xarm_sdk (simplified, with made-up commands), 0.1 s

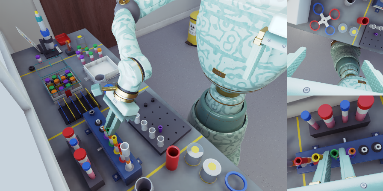R 642 -52 142, 53 -3 -85, -7 -100 -1, 17. L 444 258 410, 0 0 -100, 0 -100 0, 110. Base. Camera 768 296 657, -41 -55 -73, -77 64 -4
right.set_servo_cartesian([641.7, -52.4, 141.6, -179.4, -32.2, -4.5])
right.set_gripper_position(130)
left.set_servo_cartesian([444.1, 257.7, 410.3, 180.0, 0.0, 0.0])
left.set_gripper_position(850)
base.move(0.0, 0.0, 0.0)

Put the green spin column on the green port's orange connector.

right.set_servo_cartesian([641.5, -53.1, 139.8, -179.5, -31.7, -4.4])
right.set_gripper_position(227)
left.set_servo_cartesian([444.7, 257.6, 410.2, 180.0, 0.0, 0.0])
base.move(0.0, 0.1, 0.0)
